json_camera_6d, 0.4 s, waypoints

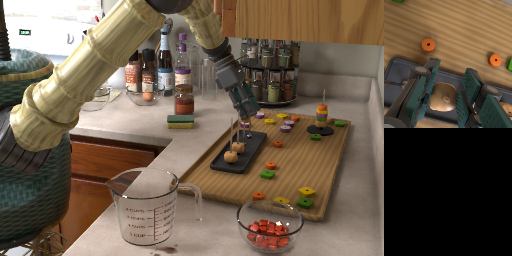R 172 -55 1386, 47 88 13, -36 32 -88, 32. Base. Camera 1490, 0 -93 -36
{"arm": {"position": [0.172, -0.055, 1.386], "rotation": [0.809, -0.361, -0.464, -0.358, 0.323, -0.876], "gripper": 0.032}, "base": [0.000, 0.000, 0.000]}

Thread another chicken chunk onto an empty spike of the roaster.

{"arm": {"position": [0.172, 0.002, 1.409], "rotation": [0.809, -0.360, -0.464, -0.358, 0.324, -0.875], "gripper": 0.030}, "base": [0.000, 0.000, 0.000]}
